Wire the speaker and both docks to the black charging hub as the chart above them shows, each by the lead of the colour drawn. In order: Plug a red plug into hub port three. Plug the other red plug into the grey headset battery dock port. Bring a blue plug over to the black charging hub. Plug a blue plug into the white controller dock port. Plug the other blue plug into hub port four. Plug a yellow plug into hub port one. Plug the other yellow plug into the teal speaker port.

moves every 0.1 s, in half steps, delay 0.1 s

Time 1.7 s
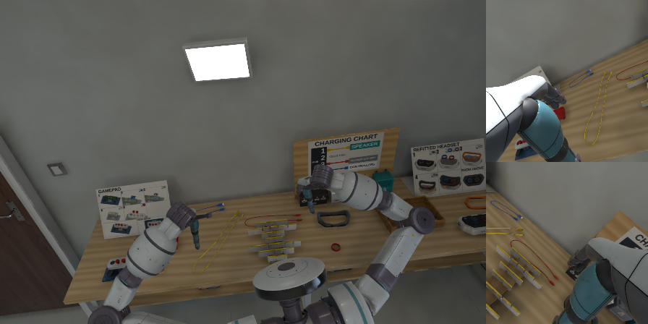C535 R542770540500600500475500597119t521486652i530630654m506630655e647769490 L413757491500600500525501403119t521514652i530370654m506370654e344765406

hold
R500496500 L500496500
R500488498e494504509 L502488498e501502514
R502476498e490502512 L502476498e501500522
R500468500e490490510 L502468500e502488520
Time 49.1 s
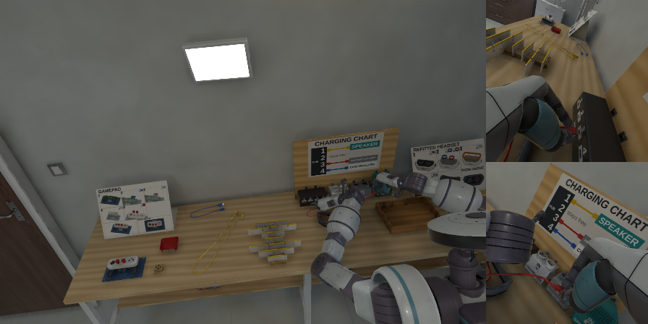C535 R643801580484594532457465583000t522547653i525569655m509556579e757774475 L570831602484563576593485533000t517455653i525430655m509444579e553812472

L498504502
L498504502
L498504502
L497504503
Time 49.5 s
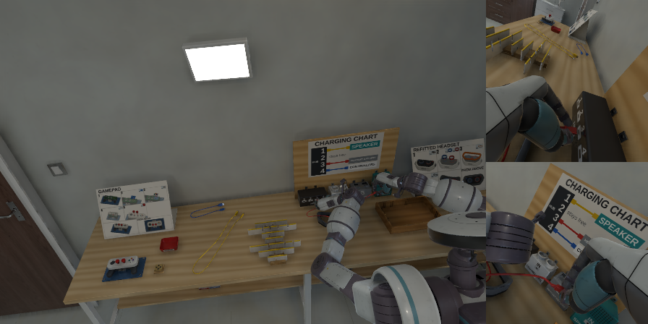C535 R643801580484594532457465583000t522547653i525569655m509556579e757774475 L570832602484563576593485533000t517455653i525430655m509444579e553812472

L497504503
L498504502
L498504502
L497506503
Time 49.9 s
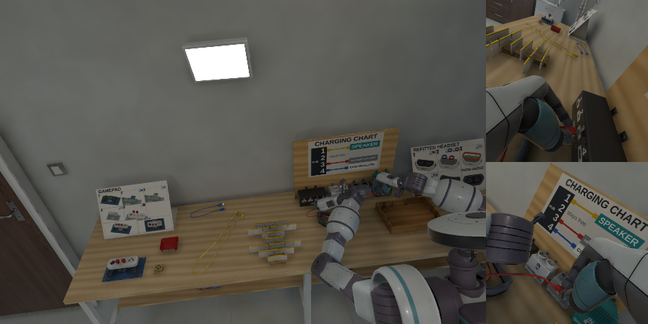C535 R643801580484594532457465583000t522547653i525569655m509556579e757774475 L569833603484563576593485533000t516455653i525430655m509444579e553812472

L500500500
hold
L500498500
hold
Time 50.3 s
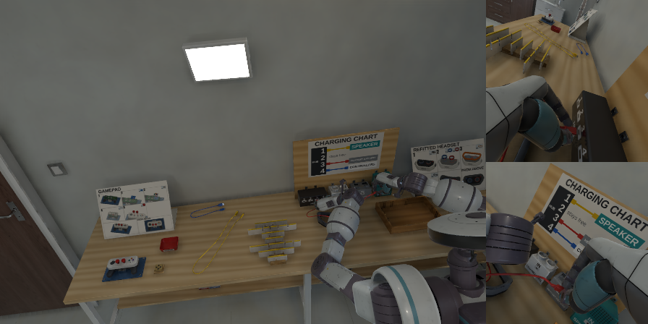C535 R643801580484594532457465583000t522547653i525569655m509556579e757774475 L569833603484563576593485533000t516455653i525430655m509444579e553812471

hold
hold
L500500502500498498500
L501498504501496496500
L501498506501496496500
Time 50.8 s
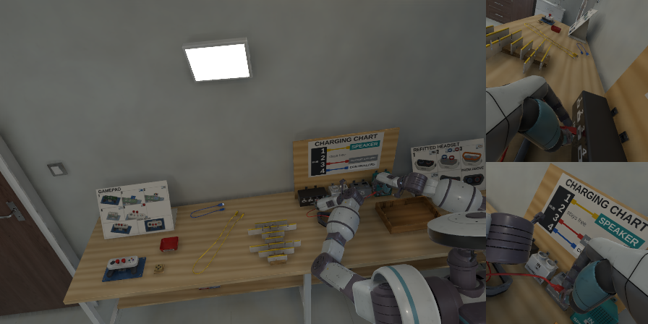C535 R643801580484594532457465583000t522547653i525569655m509556579e757774475 L569833603484563576593484533000t516455653i525430655m509444579e553812472

L502500508501498496500
L502500510
L500500510
hold
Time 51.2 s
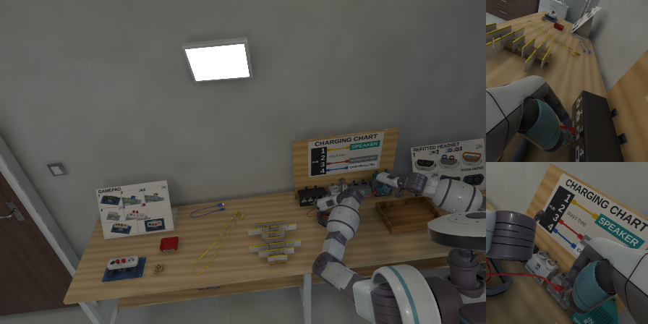C535 R643801580484594532457465583000t522547653i525569655m509556579e757774475 L569832603484563576592481535000t515455653i525429655m509444579e555812472

hold
L502504508
hold
hold
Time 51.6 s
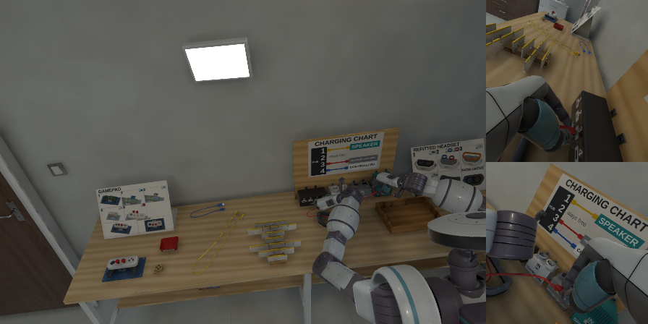C535 R643801580484594532457465583000t522547653i525569655m509556579e757774475 L569832604484563576592481535000t515454652i525429655m509444579e555812472

L502504508502498498500
L502504510501496496500
L501504512
L499502515
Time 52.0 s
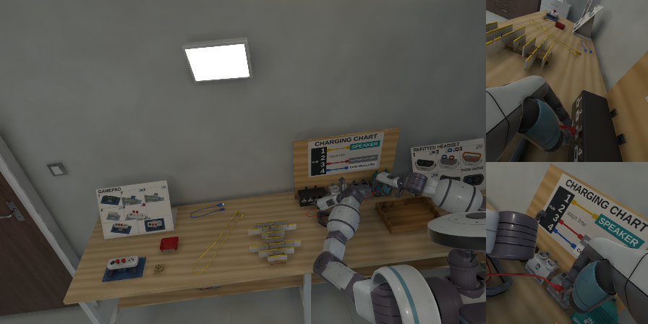C535 R643801580484594532457465583000t522547653i525569655m509556579e757774475 L569832604484563576591480537000t515454652i525429655m509444579e556812473

L499502516
L499504516
hold
hold
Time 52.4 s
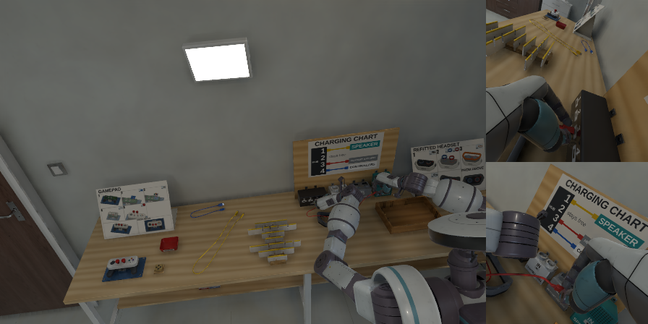C535 R643801579484594532457465583000t522547653i525569655m509556579e757774475 L569832605484563576591480537000t514453652i525429656m509444579e557811474

L500502510
hold
hold
L501502504500502502500
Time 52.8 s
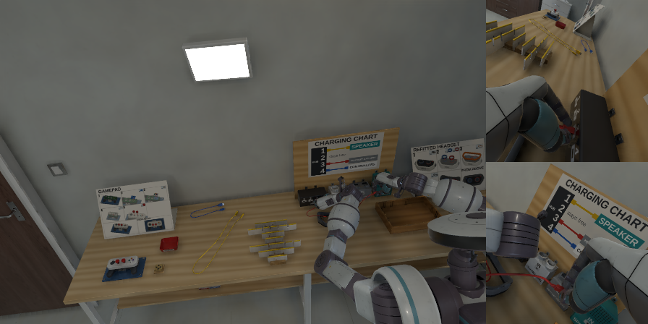C535 R643801580484594532457465583000t522547653i525569655m509556579e757774475 L569832605484563576591480537000t513453652i525429656m509444579e557811474

L500502500501504504500
L499502496499504504500
L501502494499504504500
hold
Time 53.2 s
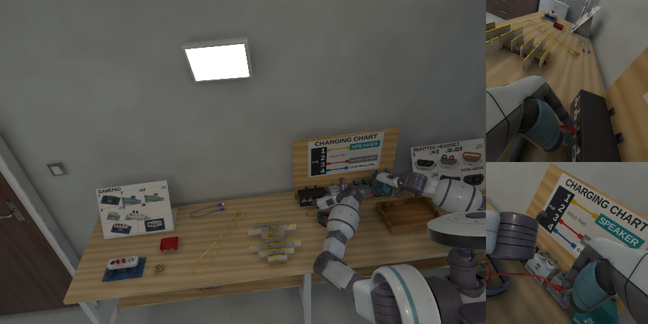C535 R643801580484594532457465583000t522547653i525569655m509556579e757774475 L569832605484563576592482535000t515454652i525429656m509444579e556811473

hold
Rt504514495
hold
R502500500
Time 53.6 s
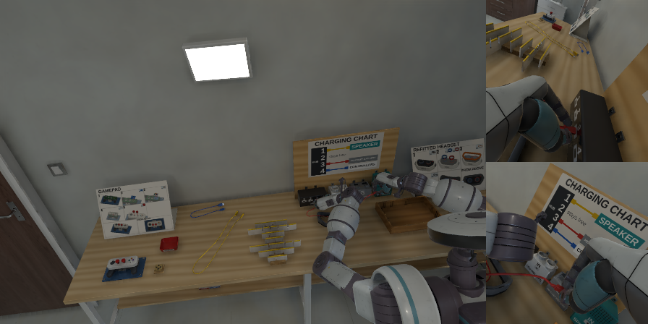C535 R643802580484594532457465583000t522547653i525569655m509556579e757774475 L569833605484563576592483534000t515454652i525429656m509444579e555812473

R517498505505502503500 Lt507486496i502516494m500501503
R533498511510506508500 L500498498t507498499i500503498m500500507
R542498516512508510500 L501494494t506507500i498494499m500501512
R538500514512506508500 L501484485t506507501i498492500m500500511
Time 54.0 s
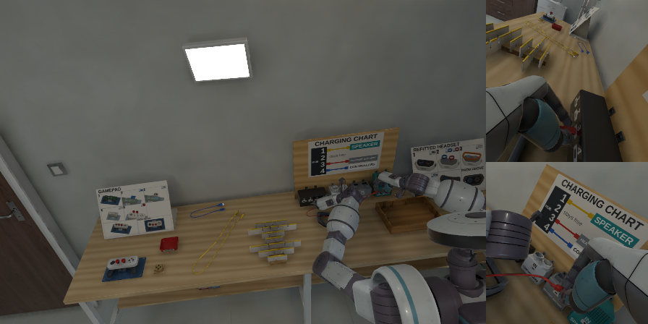C535 R647801581483592535460461583000t523547653i525569655m509556579e759775472 L569832605484563576592483534000t516455653i525429655m509445582e555812473

R522500510507504505500 L501468475t505507501i499492500m500500506
L501456467t501503500i499496500m500500502e476500493
L505446464500502498500t500501500i500499500m500500501e470498492
L509444463499506494500i500501500
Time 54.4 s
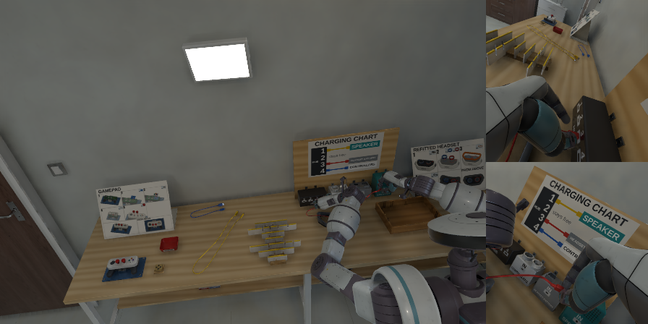C535 R652801584480589540464455582000t523547652i525569655m509556579e762777469 L570826600484563576592483534010t522463653i523421655m509445592e552812471

L520456471495516487500
L529470484492524479500
L535478491491526475500
R500500500 L537480492493528475500
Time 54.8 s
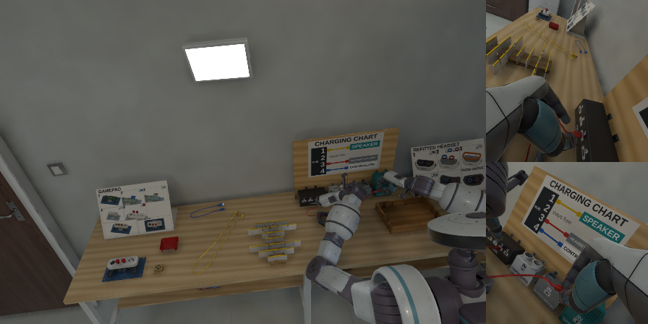C535 R652801584480589540464455582000t523547652i525569655m509556579e762777469 L574817593498566575594475524009t522463653i523421655m509445593e547813469

L537480492493528475500e486502491
L535480493493530475500e487500495
L535480493491530475500e491502496
L535484493491530475500e495504497
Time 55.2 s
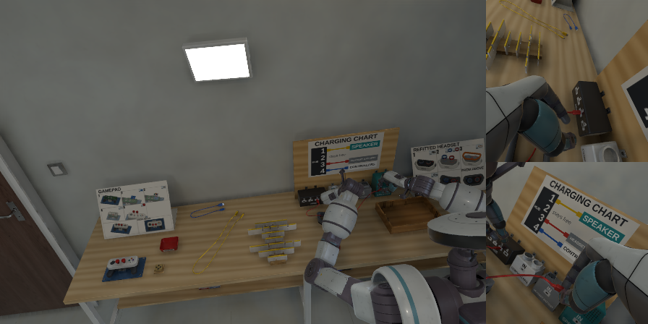C535 R652801584480589540464455582000t523547652i525569655m509556579e762777469 L584813592525568569591459507009t522463653i523421655m509445593e545814467

L536482495492528473500e498502498
L535482493492528473500
L537484492493530475500
L538484494491530475500
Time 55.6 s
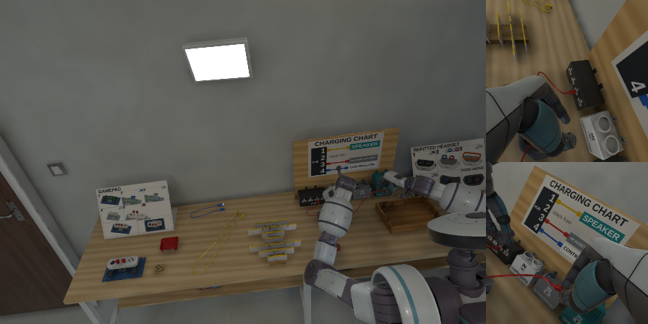C535 R652801584480589540464455582000t523547652i525569655m509556579e762777469 L593809590551564557581443492009t522463653i523421655m509445593e544815466

L538484496490530473500
L538484496492530473500
L538486494493528475500
L538484494493528475500
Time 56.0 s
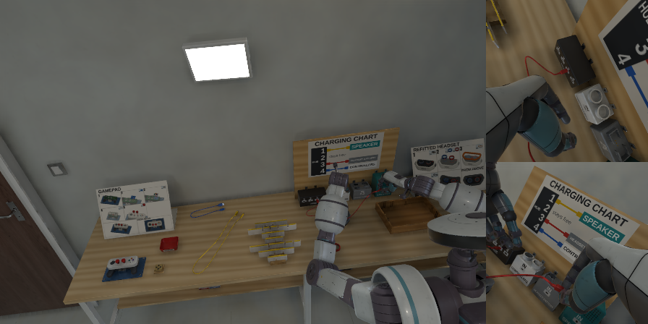C535 R652801584480589540464455582000t523547652i525569655m509556579e762777469 L602805588573555539566428479009t522463653i523421655m509445593e547815468

Rt503513496 L538484496491528475500
L540486498491528475500
L540486498493530475500e507482515
L540488496492530473500e491476516
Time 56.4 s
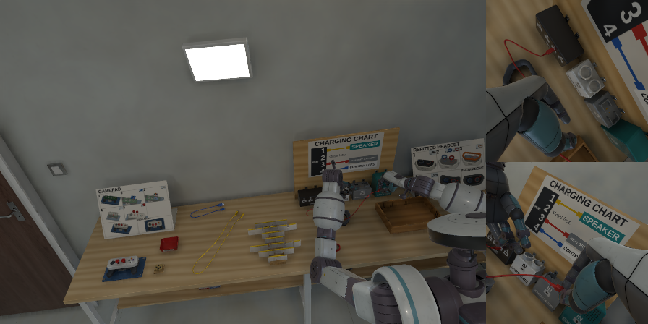C535 R652801584480589540464455582000t523547653i525569655m509556579e762777469 L611801586588542519546416472009t522463653i523421655m509445593e551813471

L540486496493528475500e495476517
L542490495493524477500e502478518
L550498496495518485500e503482514
L556506496496510491500e510490510
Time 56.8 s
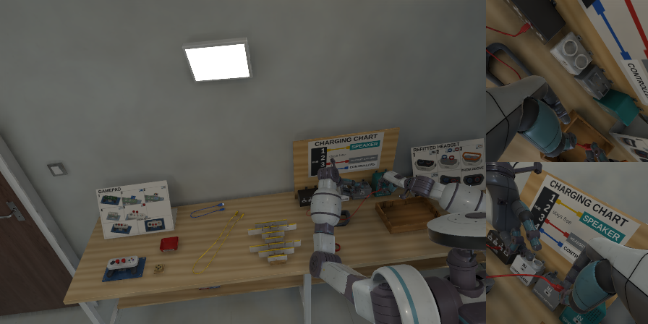C535 R652801584480589540464455582000t523546653i525569654m509556579e762777469 L621798584597526498524408469009t522463653i523421655m509445593e551808474

L564512495e508494507
L564512495e507496505
L550510496e509498502
L536508496e502496502
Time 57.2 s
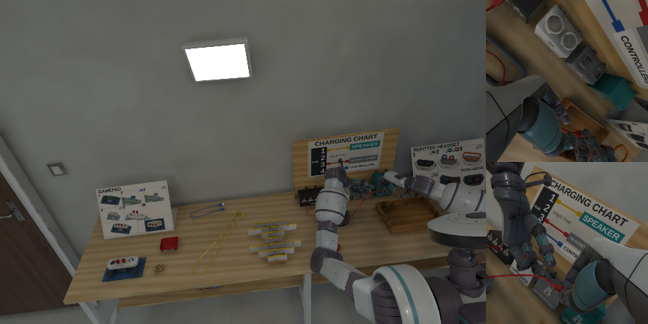C535 R652801584480589540464455582000t523546653i525569654m509556579e762777469 L634799583597522493519407470009t522463653i523421655m509445593e553806476

L520506498e496496501
hold
hold
hold
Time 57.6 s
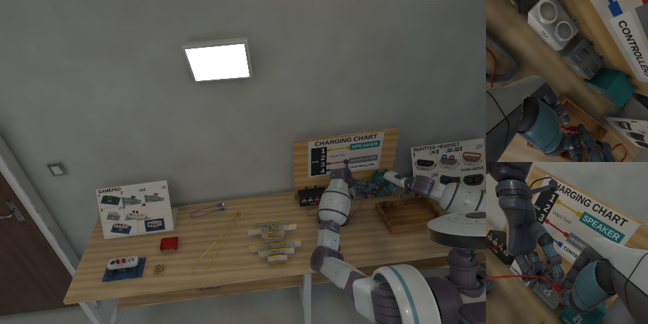C535 R652801584480589540464455582000t523546653i525569654m509556579e762777469 L639801582597522493519407470009t522463653i523421655m509445593e553805477

hold
Lt500502500i500498500
Lt500505500i500495500
Lt500506500i499494500
hold
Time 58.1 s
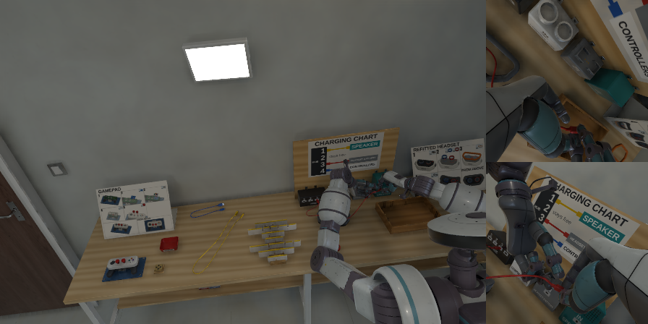C535 R652801584480589540464455582000t523546653i525569655m509556579e762777469 L639801582597522494519407470013t521466653i523418655m509445593e553805477

hold
hold
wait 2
L504502501507506503500t500496500i501504500
L509504504511510504500t500494499i500505499m500500499
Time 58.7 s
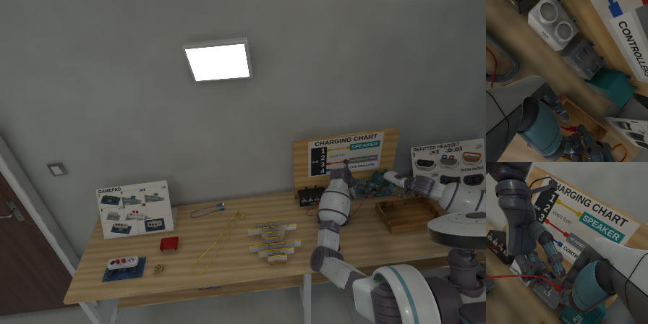C535 R652801584480589540464455582000t523546653i525569654m509556579e762777469 L639801582597522493519407469018t521469653i523415655m509445593e553805477

L515504505513512505500t500498500i500501500m499500500
L519506502511510506500t500499500i500501500
L518506498507506503500t500493499i501507499m500500498
L512504498t500500501i500501500m501500500
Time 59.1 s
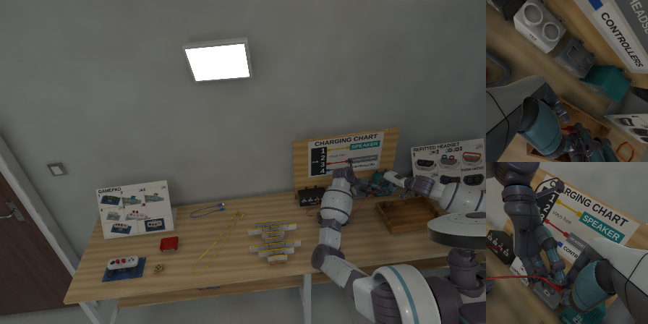C535 R652801584480589540464455582000t523546653i525569654m509556579e762777469 L643802583596526487519411460013t521465653i523419655m508445593e554804478

Lt500497499i500503499
L502500502t500503501i500496501m500500502
Lt500502500i500498501
L500500500
hold
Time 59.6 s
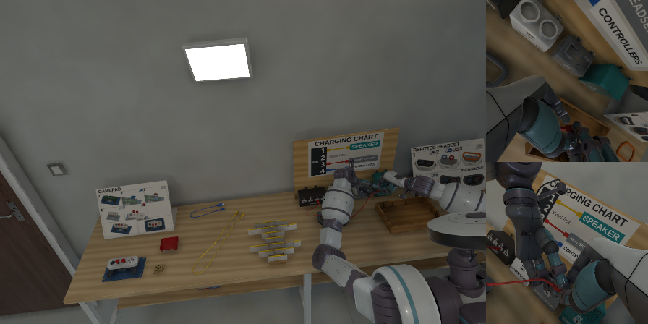C535 R652801584480589540464455582000t523546653i525569654m509556579e762777469 L644802583596526487519411459011t521464653i523419655m509445593e555804478

Lt500499500i500502500
Lt500495500i500505500
Li500506500
Lt500495500i501506500
Lt500496500i501506500
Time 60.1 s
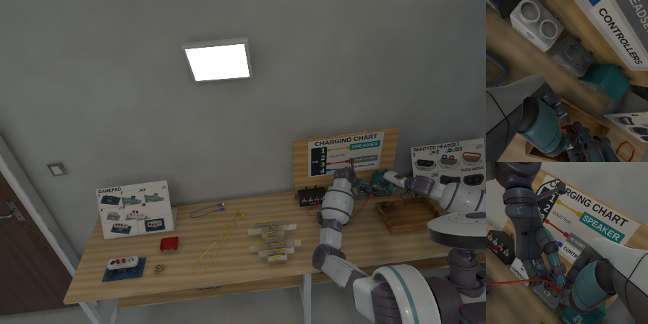C535 R652801584480589540464455582000t523546653i525569654m509556579e762777469 L644802583596526487519411459006t521461653i523423655m509445593e555804478

Lt500496500i501506500
Lt500496500i500501499
Lt500494499i501508498m500500499
Lt501485495i503517494m500500496
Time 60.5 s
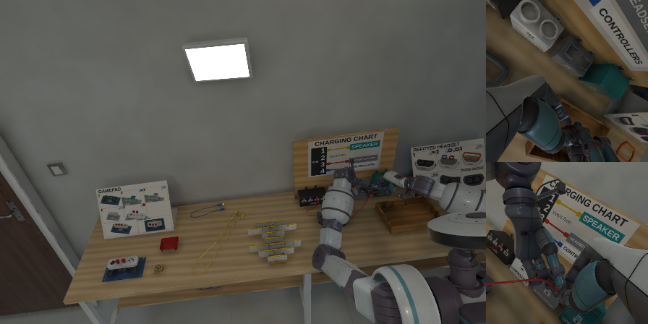C535 R652801584480589540464455582000t523546653i525569654m509556579e762777469 L643802583596526487519411459001t522458654i524427656m509445593e555804478

Lt502478492i504525491
Lt502477491i504526490m500500496
Lm500500496
Lm500500496
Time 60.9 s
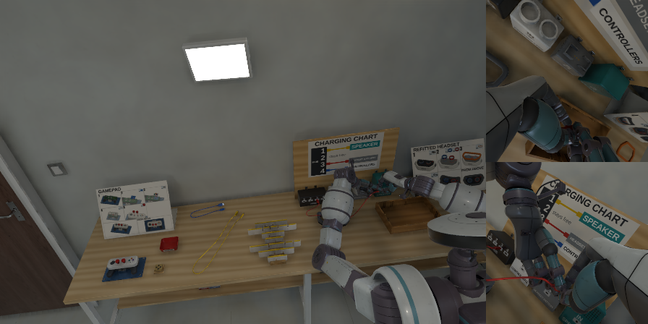C535 R652801584480589540464455582000t523546653i525569654m509556579e762777469 L644802583596526487519411459000t521456653i524429655m509445589e555804478

Lm500500496
Lm500500496
hold
Lm500500496
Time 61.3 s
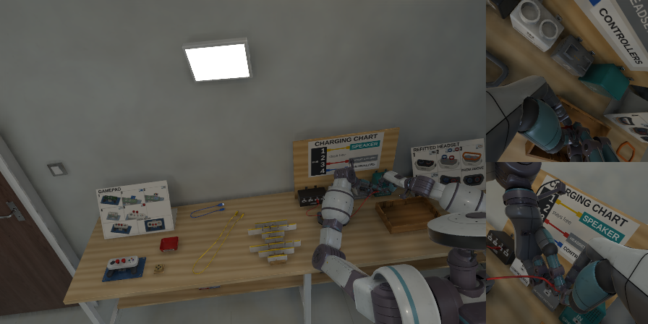C535 R652801584480589540464455582000t523546653i525569654m509556579e762777469 L644802583596526487519411459000t521456653i524429655m509445584e555804478

hold
Lm500500497
Lm500499498
hold
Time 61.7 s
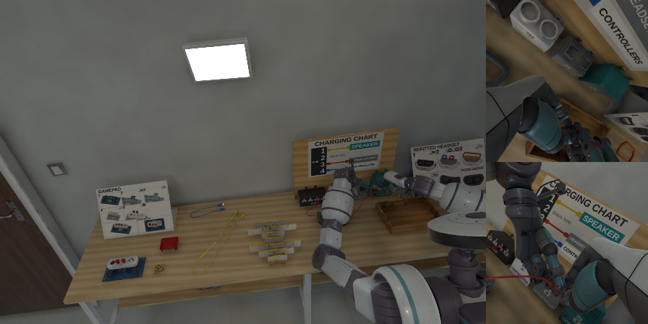C535 R652801584480589540464455582000t523546653i525569654m509556579e762777469 L644802583596526487519411459000t521456653i524429656m509445580e555804478

Rt502513496i501489496
Rt501506498i501495498
Rt500499500i501500500
Ri500501500
hold
Rt500499500i499501500
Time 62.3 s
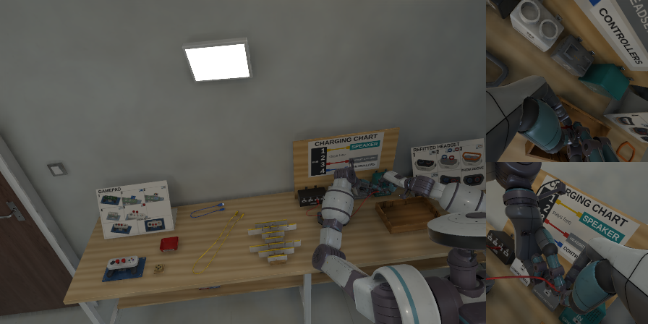C535 R652801584480589540464455582000t522545653i525570655m509556579e762777469 L644802583596526487519411459000t521456653i524429656m509444579e555804478

Rt500498500i500502500
Rt500494500i500506500m500499502
Rt499493500i499507500m500501505
Rt499496500m500500506
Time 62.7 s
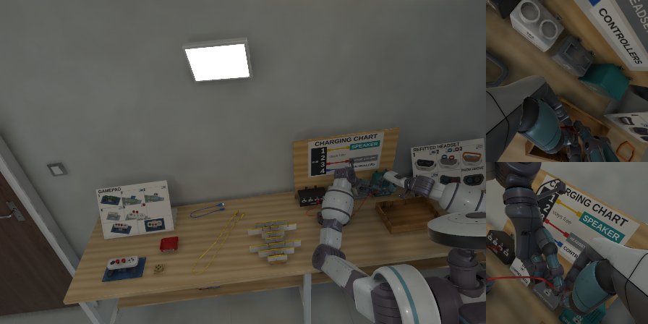C535 R652801584480589540464455582002t522542653i525573655m509556579e762777469 L644802583596526487519411459000t519456653i525430655m509444579e555804478

Rm500497506
R506494501m500498507
R516488501m500501504
R527480502m500502504
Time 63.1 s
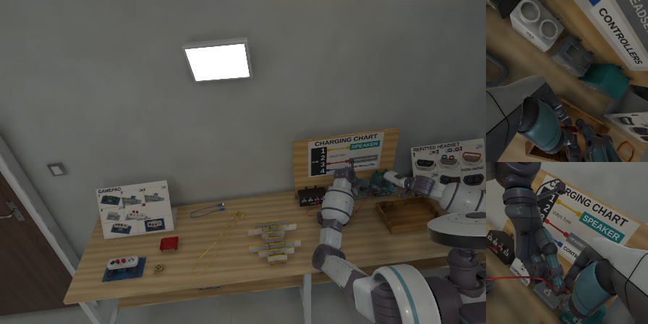C535 R652801584480589540464455582007t522538653i524578655m509554587e762777469 L644802583596526487519411459000t518456653i525430655m509444579e555804478

R538472504m500500503
R538472504m500499503
R529478504
R515490503
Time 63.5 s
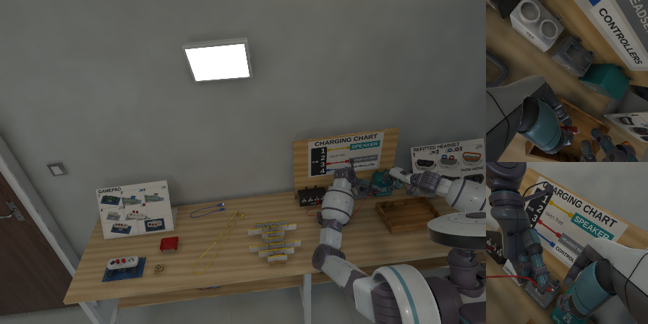C535 R659796585480589540464455582008t521538653i524578655m509555592e766773467 L644802583596526487519411459000t518456653i525430655m509444579e555804478

R506496501
R500500500
hold
hold
R514496497502500500500 L500502500503496503500
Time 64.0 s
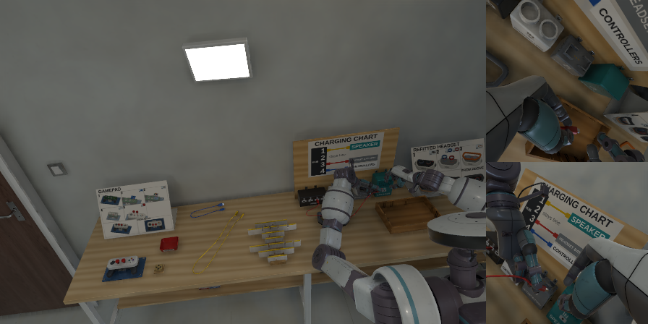C535 R661794585480589540464455582008t521538653i524578655m509554592e768772466 L644802583596526487519411459000t518456653i525430655m509444579e555804478

R533490491504500501500 L498504500504490507500
R558482484506500501500 L498508500503482514500
R579474479508500500500 L498512500506476519500
R591472477508500500500 L500514500507474521500
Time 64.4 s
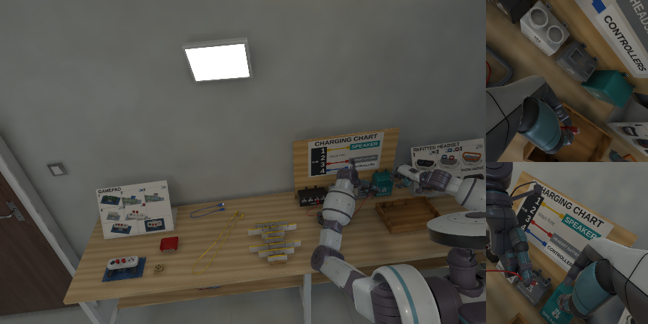C535 R670791583480588544465452580008t521538653i524578655m509554592e772770461 L643804584594533497530413460000t518456653i525430655m509444579e554805477

R591474475508500500500 L500514500507474521500
R591472477508500500500 L498514502507472521500
R591472477508498500500 L498514502507472523500
R591472477508500500500 L498514502507472523500
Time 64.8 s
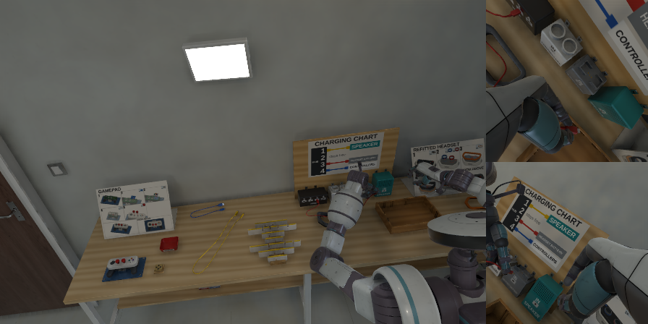C535 R690785578480585550465447577008t521538653i524578655m509554592e785764447 L642808585586547518551422464000t518456653i525430655m509444579e552807476

R589474477508500500500 L500514502507472521500
R576478482506500501500 L500516502507472521500
R558482486504500501500 L501514504507472523500e517490511
R533490493 L501516504507472523500
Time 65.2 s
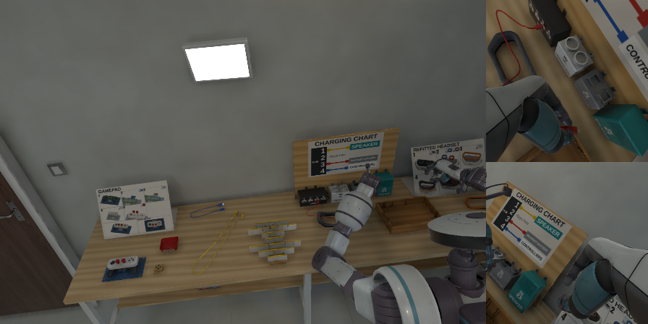C535 R708779574480581554465442574008t521538653i524578655m509554592e793757433 L641811586572559537569433473000t518456653i525430655m509444579e555807476

R512496498 L501516504507472523500
R502502500500500500500 L501518504505472522500
L503516503505472522500
L503516503507472523500
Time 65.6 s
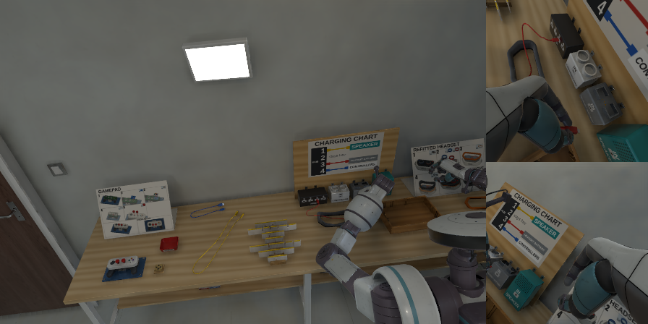C535 R711778573480581555465442573008t521538653i524578655m509554592e795755430 L640815588553567553583446486000t518456653i525430655m509444579e560805478

L503518503507472523500
L501518506507472523500e542484516
L501520506507472523500e546482517
L501518506505472523500e552484514
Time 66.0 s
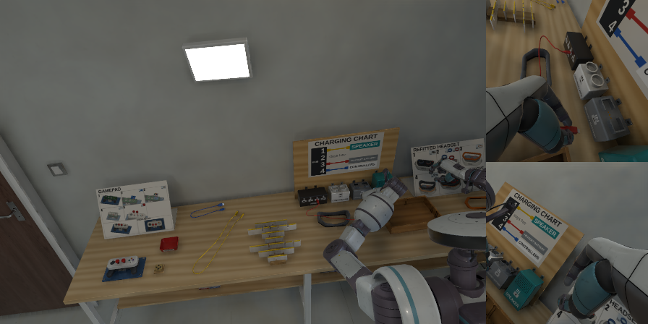C535 R711778573480581555465442573008t521538653i524578655m509554592e795755430 L639819589529570565592461501000t518456653i525430655m509444579e569803481

L505518503505472522500e558484512
R500500500 L503518505507472521500
L501518506507472523500
L503516505506476519500
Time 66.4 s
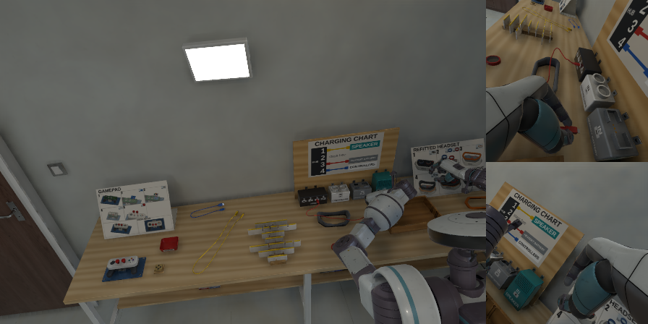C535 R711778573480581555465442573008t521538653i524578655m509554592e795755430 L639823591504570571595475519000t518456653i525430655m509444579e580800484

L503512503505482515500e541478510
L500508502502488510500e522480510
Re502492500 Le509490504
hold
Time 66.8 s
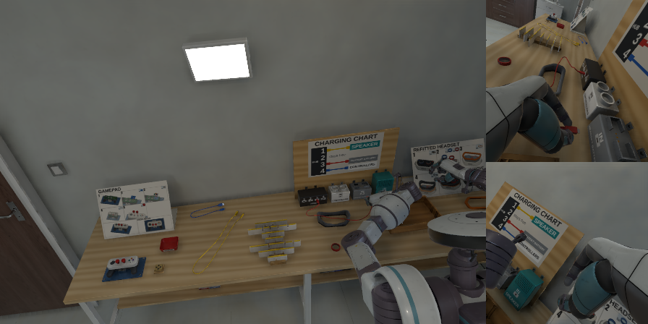C535 R711779573480581555465442573008t521538653i524578655m509554592e795755430 L638825591488568573594484530000t518456653i525430655m509444579e589796486

hold
hold
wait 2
L502500500
hold
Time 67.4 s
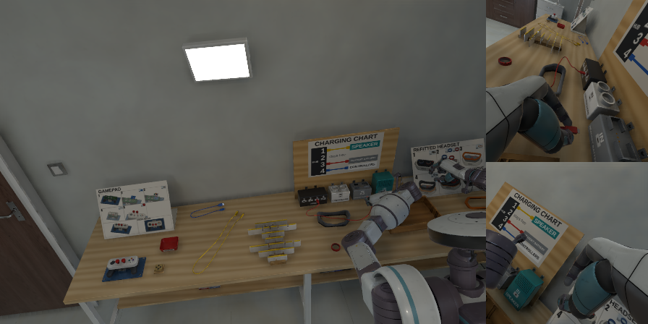C535 R711778573480581555465442573008t521538653i524578655m509554592e795754430 L638825591488568572594484530000t518456653i525430655m509444579e589796486

hold
L500504510500500502500
L498508521501502504500e506480509
L499512533503502505500t506479493i504523491e510466516
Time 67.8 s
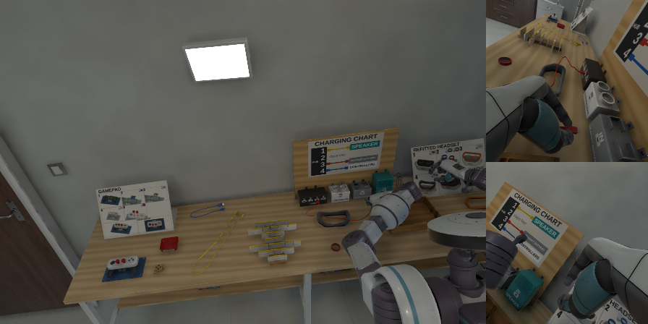C535 R711778573480581555465442573008t521538653i524578655m509554592e795754430 L638825592488568572594484530000t518456653i525430655m509444579e590795486

L498512539504502507500e516460517
L498514531501502506500e517470513
L496508521t505480493i501522491e508480509
L496508511e501488506
